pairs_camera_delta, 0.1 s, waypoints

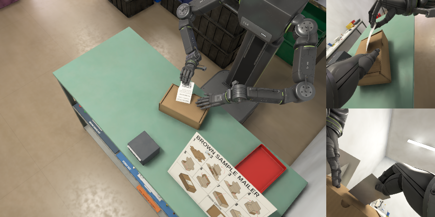R 126 -133 1386, -30 95 -11, -8 -14 -99, 0, tips 13 36 104, 18 45 105, 3 45 105, -10 41 101, -23 41 92. L 267 -28 1412, 1 35 94, 100 6 -3, 24, tips 47 -87 63, 22 -118 85, 4 -129 86, -15 -122 82, -34 -104 70. Base. Camera 2084, 4 -48 -88

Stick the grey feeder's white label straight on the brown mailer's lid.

R: position x=+0 y=+1 z=-2 rotation rx=-0.3 ry=-0.2 rz=+0.1 grip=+1 thumb thumb_x=+1 thumb_y=+9 thumb_z=-3 index index_x=-1 index_y=-8 index_z=-3 middle middle_x=+1 middle_y=-3 middle_z=-1 little little_x=+0 little_y=+0 little_z=+0 | L: position x=+1 y=+2 z=+2 rotation rx=+0.0 ry=+1.4 rz=+0.1 grip=-3 index index_x=+0 index_y=-2 index_z=-3 middle middle_x=-2 middle_y=+5 middle_z=+6 ring ring_x=+0 ring_y=+1 ring_z=+2 little little_x=+0 little_y=+0 little_z=+1 | base forward=+0 left=+0 turn_left=+0.0
